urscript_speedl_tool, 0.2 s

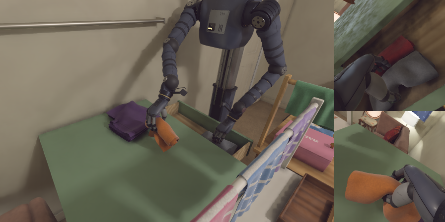R -23 498 654, 10 98 -14, -76 -2 -64, 23, tips 16 29 125, 21 66 126, 4 67 125, -13 62 122, -27 63 109. L 352 708 849, 2 100 9, 82 -7 57, 76, tips 15 -1 125, 21 -92 126, 4 -92 125, -13 -92 122, -28 -94 107. Base. Camera 1441, 1 53 85, 100 -3 0

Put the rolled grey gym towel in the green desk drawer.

speedl(in_tool([0.000, 0.000, 0.000, 0.00, 0.00, 0.00]), a=5) # right
rq_move(204) # right
set_thumb([0.000, 0.000, 0.000]) # right
set_index([0.000, 0.000, 0.000]) # right
set_middle([0.000, 0.000, 0.000]) # right
set_ring([0.000, 0.000, 0.000]) # right
set_little([0.000, 0.000, 0.000]) # right
speedl(in_tool([-0.004, 0.002, -0.105, 0.04, 0.03, -0.11]), a=5) # left
rq_move(54) # left
set_thumb([0.000, 0.000, 0.000]) # left
set_index([0.000, 0.000, 0.000]) # left
set_middle([0.000, 0.000, 0.000]) # left
set_ring([0.000, 0.000, 0.000]) # left
set_little([0.000, 0.000, 0.000]) # left
set_base([0.000, 0.000, 0.00])
